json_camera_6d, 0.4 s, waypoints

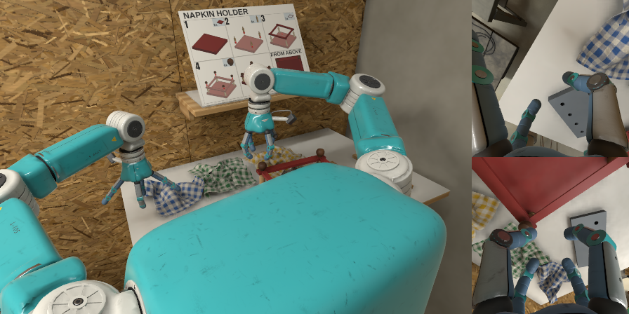R 69 -15 856, 5 88 48, -85 29 -44, 51, tips 0 -32 123, 32 0 123, 0 32 123, -32 0 123. L -255 114 806, 4 88 47, -26 -45 85, 44, tips 0 30 123, 96 0 109, 0 -27 123, -96 0 108. Base. Camera 603, -4 -87 -49
{"right": {"position": [0.069, -0.015, 0.856], "rotation": [0.528, 0.387, -0.756, -0.848, 0.290, -0.444], "gripper": 0.051, "thumb": [0.000, -0.032, 0.123], "index": [0.032, 0.000, 0.123], "middle": [0.000, 0.032, 0.123], "ring": [-0.032, 0.000, 0.123]}, "left": {"position": [-0.255, 0.114, 0.806], "rotation": [-0.964, 0.161, -0.213, -0.264, -0.447, 0.855], "gripper": 0.044, "thumb": [0.000, 0.030, 0.123], "index": [0.096, 0.000, 0.109], "middle": [0.000, -0.027, 0.123], "ring": [-0.096, 0.000, 0.108]}, "base": [0.000, 0.000, 0.000]}

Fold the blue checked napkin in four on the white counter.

{"right": {"position": [0.069, -0.015, 0.856], "rotation": [0.528, 0.386, -0.756, -0.848, 0.289, -0.445], "gripper": 0.050, "thumb": [0.000, -0.032, 0.123], "index": [0.033, 0.000, 0.123], "middle": [0.000, 0.032, 0.123], "ring": [-0.032, 0.000, 0.123]}, "left": {"position": [-0.240, 0.112, 0.899], "rotation": [-0.899, 0.243, -0.363, -0.435, -0.414, 0.800], "gripper": 0.044, "thumb": [0.000, 0.029, 0.123], "index": [0.096, 0.000, 0.109], "middle": [0.000, -0.028, 0.123], "ring": [-0.096, 0.000, 0.108]}, "base": [0.000, 0.000, 0.000]}
